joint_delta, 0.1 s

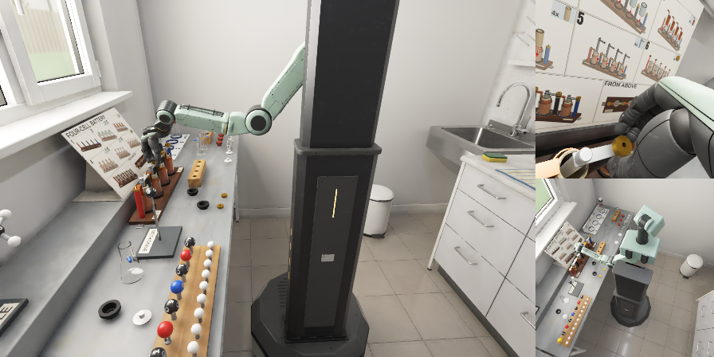R joints -87 31 70 -26 -70 42, 193 692 163, 3 3 -100, 69 73 5, 31, tips 19 31 149, 30 81 150, 8 81 150, -13 48 80. Torso joints 774. Base. Camera -968 273 627, 90 -6 -44, -6 -100 1

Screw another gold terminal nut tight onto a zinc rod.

R501500500503502494499t500500500i500500500m500500500r500500500
